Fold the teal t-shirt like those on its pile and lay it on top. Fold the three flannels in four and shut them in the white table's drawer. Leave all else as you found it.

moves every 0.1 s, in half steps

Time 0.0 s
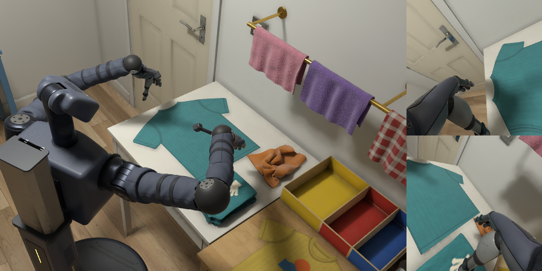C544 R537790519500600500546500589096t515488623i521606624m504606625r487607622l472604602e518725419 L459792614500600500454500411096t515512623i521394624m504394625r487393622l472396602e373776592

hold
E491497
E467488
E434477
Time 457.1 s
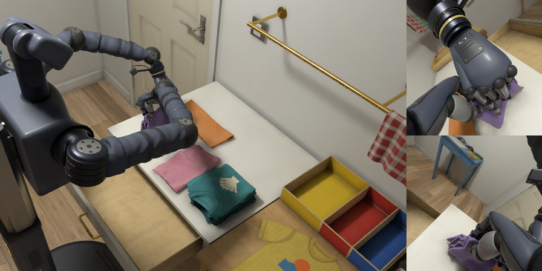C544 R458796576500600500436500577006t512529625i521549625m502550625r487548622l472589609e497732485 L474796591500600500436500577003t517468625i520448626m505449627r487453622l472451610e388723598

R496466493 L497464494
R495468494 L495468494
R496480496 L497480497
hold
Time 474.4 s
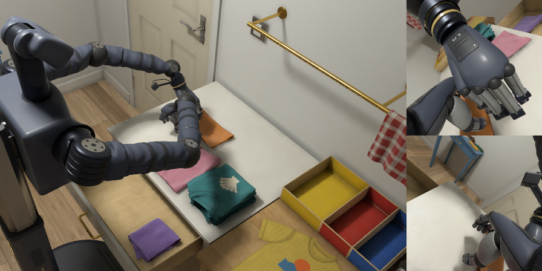C544 R484805574508599507436500577062t515508625i521585625m504585625r488586622l472588609e501745478 L500805588508599507436500577062t515492624i521414626m504415625r487414622l473412609e413731588

L508508506 B544500500
B549500500
B548500500
B540500500
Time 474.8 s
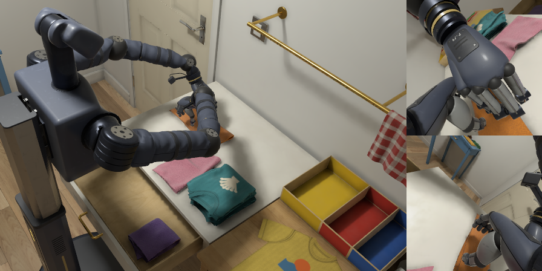C544 R501807588508600506436500577062t515508625i521585625m504585625r488586622l472588609e517745490 L517807602507600506436500577062t515492624i521414626m504415625r487414622l473412609e428731601

B527500500
B512500500
hold
hold
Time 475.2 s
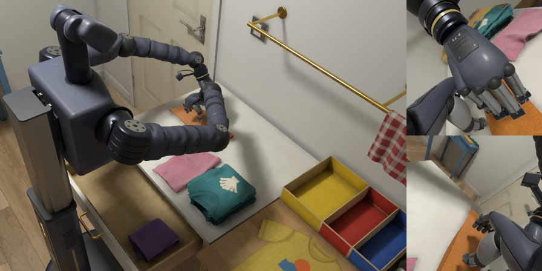C544 R506807593507600506436500577062t515508625i521585625m504585625r488586622l472588609e522745495 L522807606507600506436500577062t515492624i521414626m504415625r487414622l473412609e434731606

hold
hold
hold
R506518503499500501500 L506518500499500501500
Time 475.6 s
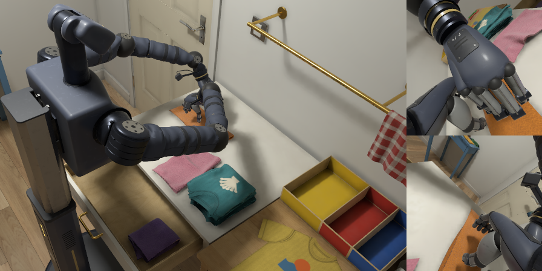C544 R506806593508600506436500577062t515508625i521585625m504585625r488586622l472588609e522745495 L522806606508600506436500577062t515492624i521414626m504415625r487414622l473412609e434731605

R506530503497500503500 L507530499497500503500
R504536504498500504500 L506536497
R506534503498502504500 L506534500498500504500
R504530502 L503530500
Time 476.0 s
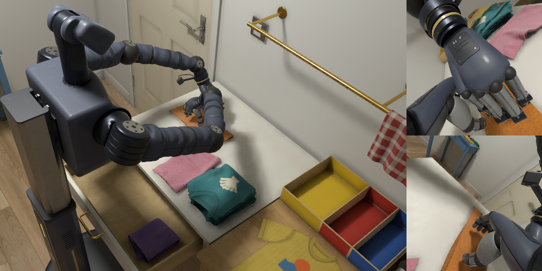C544 R507813593505600505436500577062t515508625i521585625m504585625r488586622l472588609e518749497 L523813606505600504436500577062t515492624i521414626m504415625r487414622l473412609e439737599

R500524500 L501524499
R499520499 L499520499
R500518500 L499518499
R501516501 L500514503
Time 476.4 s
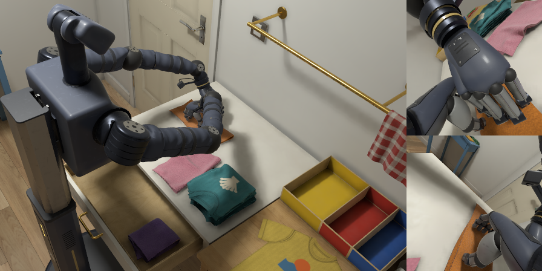C544 R507818593505600504436500577062t515508625i521585625m504585625r488586622l472588609e516751498 L523818606505600504436500577062t515492624i521414626m504415625r487414622l473412609e442740595

R500512500 L501512501
R500506500
hold
R499500499
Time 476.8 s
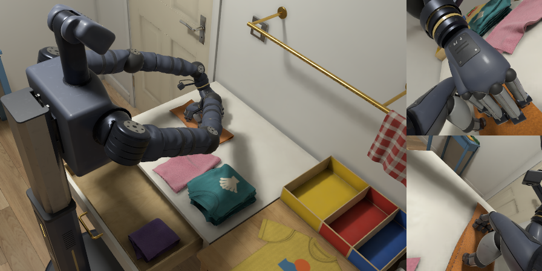C544 R507820593505600504436500577062t515508625i521586625m504585625r488586622l472588609e516752499 L523820606505600504436500577062t515492624i521414626m504415625r487414622l473412609e443741594

hold
L500502500
R500502500
R500504500 L500502500
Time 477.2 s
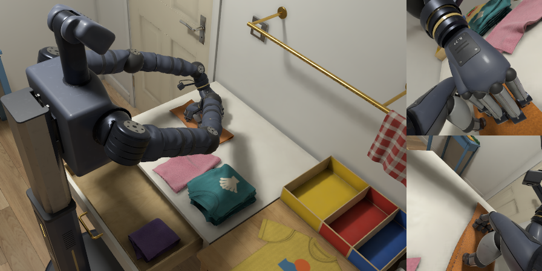C544 R507820593505600505436500577062t515508625i521586625m504585625r488586622l472588609e516752499 L523820606505600504436500577062t515492624i521414626m504415625r487414622l473412609e443741594

R500504500 L500504500
R500504500
L500504500
R500504500
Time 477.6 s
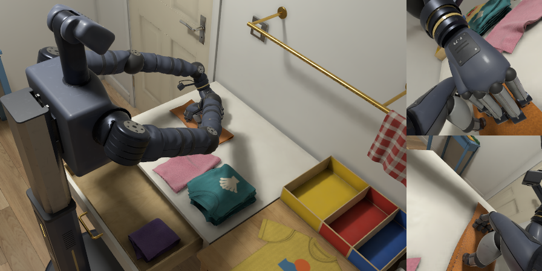C544 R507820593505600505436500577062t515508625i521586625m504585625r488586622l472588609e515752499 L523820606505600504436500577062t515492624i521414626m504415625r487414622l473412609e443742593

Rm500501500 L500504500
R500504500
R500506500i501500501 L500506500i500501500
Lm500499500
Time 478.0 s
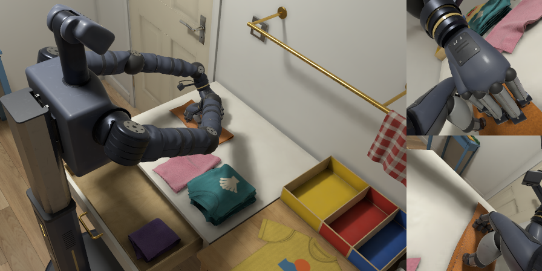C544 R507820593505600505436500577063t515508624i521585625m504585625r488586622l472588609e515752499 L523820606505600504436500577062t515492624i521414625m504415625r487414622l473412609e444742592

L500506500
Rm501501501
hold
Lt500499500
Ri500500499m500501500
hold
Rt500504500i500498500m500496500r500496500l500497500 Lt500495500i500504500m500504500r500504500l500505500
Rt500505500i500494500m500495500l500496500 Li500505500m500505500r500505500l500506500
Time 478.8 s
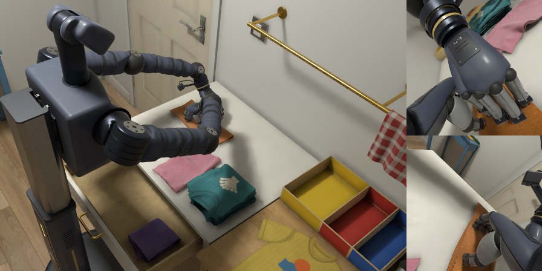C544 R507820593505600505436499577062t515508625i521585625m504585625r488586622l472588610e515752499 L523820606505600504436500577062t515492624i521415625m504415625r487414622l473412609e444742592

Rm500495500r500495500 Lt500495500m500505500r500505500l500506500
Rt500504500i500495500m500495500r500495500l500497500 Lt500495500i500505500m500505500r500505500l500506500
Rt500504500i500495500m500495500r500495500l500496500 L500508503t500495500i500505500m500505500r500505500l500506500
Rt501504500i500495500m500495500r500495499 Li500505500m500505500r500505500l500506500
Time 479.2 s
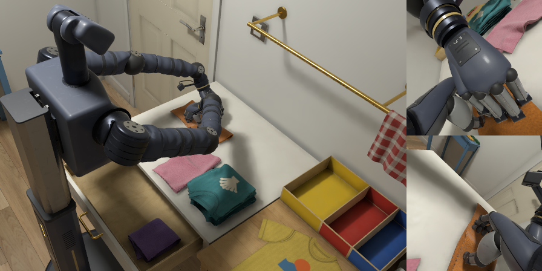C544 R507820593505600505436499577053t514511624i521580625m504579626r488578622l472582610e515752499 L523820606505600504436500577051t515487624i521419625m504422625r487422622l473422609e444742592

R503508500t501504500i500495500m500494500r500494499l500497500 L499506501t500495500i500505500m500505500r500505500l500506500
Rt501505500i500495500m500495500r500495500l500497500 Li500505500m500505500r500505500l500506500
R501506499i500495500m500494500r500495500l500497500 Lt500495500i500505500m500505500r500506500l500505500
R501506499t500505500i500495500m500494500r500495500l500496500 Lt500495500i500505500m500505500r500506500l500505500
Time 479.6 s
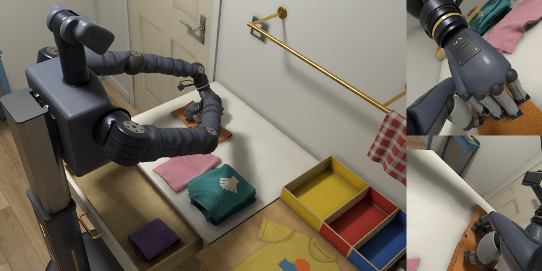C544 R507820593505600505436499577044t515515624i521575625m504573626r488572622l472578610e515752499 L523820606505600504436500577043t515484624i521423625m504428625r487428622l473430609e444742592

Rt500505500i500495500m500494500r500495500 Lt500495500i500505500m500505500r500506500l500505500
Rt500506500i500495500m500494500r500495500l500496500 Lt500495500i500505500m500505500r500506500l500505500
Rt501506500i500495500m500494500r500495500l500496500 Lt500495500i500505500m500505500r500506500l500504500
Rt501506500i500495500m500494499r500495500l500496500 Lt500494500i500505500m500505500r500506500l500504500
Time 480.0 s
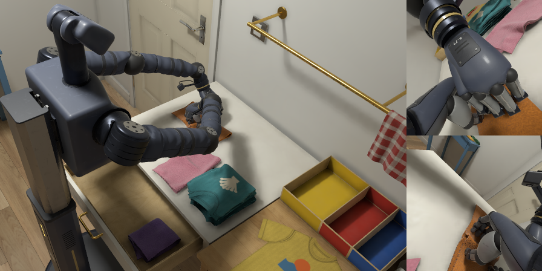C544 R507820593505600505436499577034t514519625i521569625m504566626r488565621l472573610e515752499 L523820606505600504436500577034t515479625i521428626m504433626r487436622l473436609e444742592

Rt501506500i500495500m500493499r500495500l500495500 Lt500494500i500506500m500506500r500506500l500504500
Rt501507500i500495500m500494500r500495500l500495500 Lt500494500i500506500m500506500r500506500l500504500
Rt501507500i500495500m500495500r500495500l500494500 Lt500494500i500506500m500506500r500506500l500504500
Rt501507500i500495500m500494500r500495500l501494500 Lt500493499i500507499m500507499r500506500l500504500
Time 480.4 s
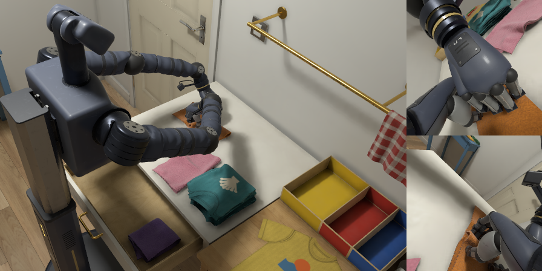C544 R507820593505600505436499577024t515524625i521564625m504560626r488559622l472567610e515752499 L523820605505600504436500577025t515475625i521433626m504438626r487443622l473440609e444742592

Rt500508499i500495500m500494499r500495500l501494500 Lt500492499i500507499m500507499r500506500l500504500
Rt501508499i500494500m500493499r500495500l500494500 Lt500496499i500507499m500507499r500506499l500504500
Rt501509499i500494500m500493499r500495500l500494500 L500506503m501505499r500506499l500504500
Rt501503499i500494499m500493499r500495500l500494500 Li500505500m501502498l500504500
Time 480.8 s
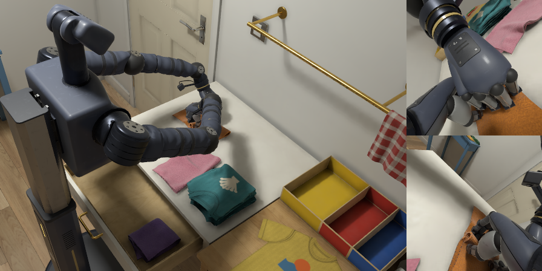C544 R507820594505600505436499577014t514528625i521558626m504555626r487553622l472559610e515752499 L523820605505600504436500577019t515475625i521439625m504442627r487451621l473446609e444742592

Ri500493499m500498499r500495500l500494500 Li500505500l500505500
Rt501503499i500493499r500496500l500494499 Li500506500
Rl500494499 Lt500493499i500504499m500503499r500495500l500498500
Rt502512498i500496498m501495499 Lt500485497i499508497m500505499
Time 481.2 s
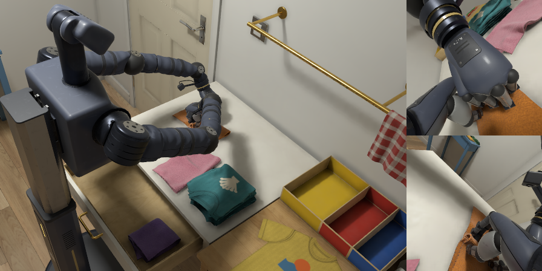C544 R506820594505600505436499577013t514526625i521554626m504554626r487548622l472551609e515752499 L524820605505600504436500577017t516474625i521441627m504442626r487452621l473450609e444742592

R503508497t502520495i500492496m501493497 Lt501478494i499511495m500507497r500497500
Rt503526492i499489495m501491496 Lt501478493i499512495m500508497
Li499511496l500501500
Lt501482494
Li500512496r500501500
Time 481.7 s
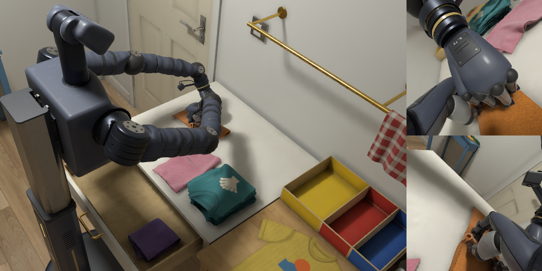C544 R507820594505600505436499577009t514530625i520554625m504553626r487549623l472549609e515752499 L523820606505600504436500577008t516466624i521443625m503443626r487449621l473448609e444742592

Ri500488495 Lt501482494m501508497
Rm500491496 L500508503500500500500t501481494l500501500
Lr500501500
L499506501i499512496m501509497
Rt503524492 Lr500501500l500501500
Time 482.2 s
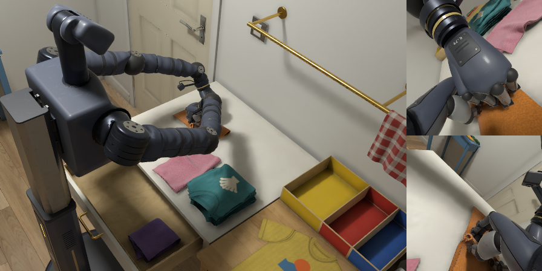C544 R507820594505600505436499577009t514530625i521554625m503552626r487549623l472549609e515752499 L524820606505600504436500577007t516466624i522443626m504443627r487451621l473449609e444742592

Lt501481493i498513495r500501500
L499508501t501480493m500510496r500502500l500501500
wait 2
Li500513495
L500506503
hold
Ll500501500
Lt501479493
hold
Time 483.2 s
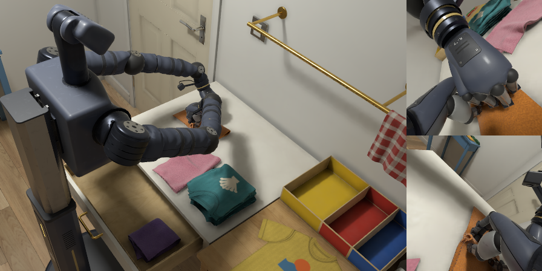C544 R507820594505600505436499577009t514530625i521554625m503552626r487549623l472549609e515752499 L524820605505600504436500577007t516466624i522444626m503444627r487453621l472451609e444742592

L497508503
hold
Li498514495
hold
hold
Lm501510496
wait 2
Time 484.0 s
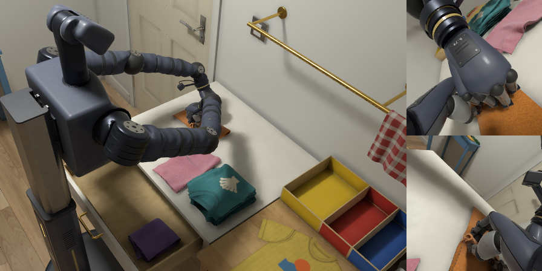C544 R507820594505600505436499577009t514530625i521554625m503552626r487549623l472549609e515752499 L523820605505600504436500577007t516466624i521444626m503444627r487453621l473451609e444742592

R501504499 L498504504t501478492
R501498499497500500500 L498498504
R500494497 L498494504
R500488497 L498488504
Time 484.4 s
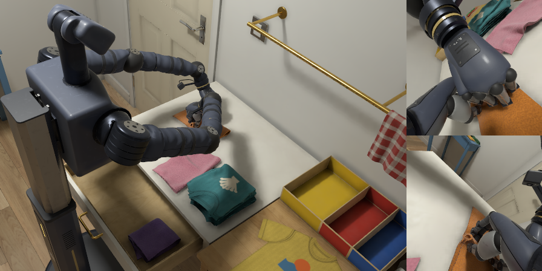C544 R507819593505600504436500577008t514530625i521554625m503552626r487549623l472549609e516752499 L523819606505600504436500577007t516466624i521444626m503444627r487453621l473451609e443741594

R497482497499500501500 L499482501
R497480497 L500480500
R497476497499500501500 L500476500499500501500
R497474497 L499472501
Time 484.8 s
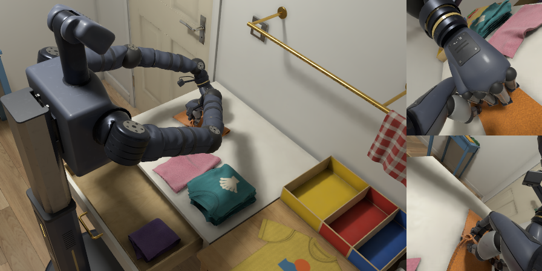C544 R506814593504600503436500577008t514530625i521554625m503552626r487549623l472549609e517750498 L523814605504600503436500577006t516466624i521444626m503444627r487453621l473451609e441738597

R497468497499500501500 L497466500
R494464497 L497464500500500503500
R493462495499500501500 L496460498
R495462494497500503500 L494458497
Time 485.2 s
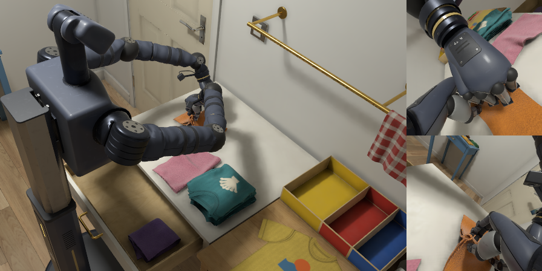C544 R506807592504600502436501577008t514530625i521554625m503552626r487549623l472549609e520747497 L522807605503600503436499577006t516466624i521444626m503444627r487453621l473451609e438733602

R495460494 L496458498
R492462494499500501500 L494460497499500501500
R493464493499500501500e514478495 L494462497
R493466493 L494462497499498501500
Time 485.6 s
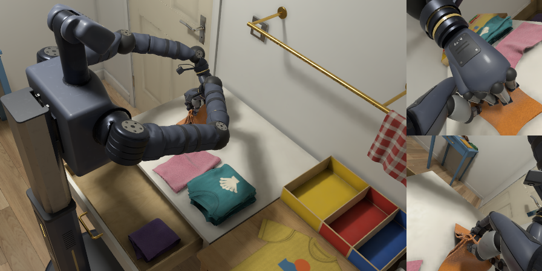C544 R504798591503600501436501577008t514530625i521554625m503552626r487549623l472549609e523743495 L521799604502600502436500577006t516466624i521444626m503444627r487453621l473451609e434728606

R492466491499500501500 L493464495
R491466490497500503500 L492464494499500501500
R491468490 L492464491499500501500
R489468488 L491464490499500501500
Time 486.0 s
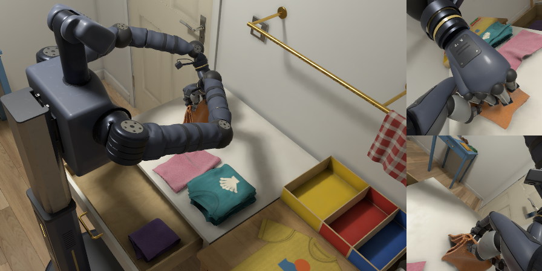C544 R502791589502600500436501576008t514530625i521554625m503552626r487549623l472549609e525740494 L519791602501600501436500577006t516466624i521444626m503444627r487453621l473451609e431723609

R488466487499500501500 L491464490499500501500
R487468485 L489466488499500501500
R488468484497500503500 L489466488
R489470485 L489468488499500501500m501511495
